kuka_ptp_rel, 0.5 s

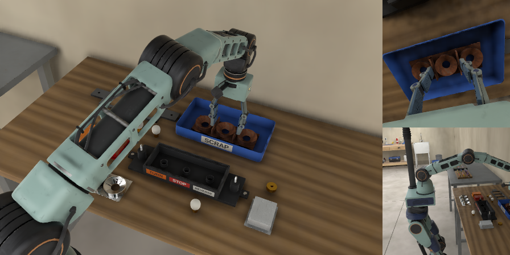R joints 17 65 12 50 -11 66 -5, 687 -135 903, 0 1 -100, 4 100 1, 73. Torso joints 396. Base. Camera -139 -317 1660, 69 25 -68, 38 -93 4

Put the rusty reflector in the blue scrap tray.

PTP_REL {A1 -0.23, A2 0.41, A3 -0.25, A4 0.30, A5 -0.16, A6 -0.82, A7 0.26}
GRIP(86.0)
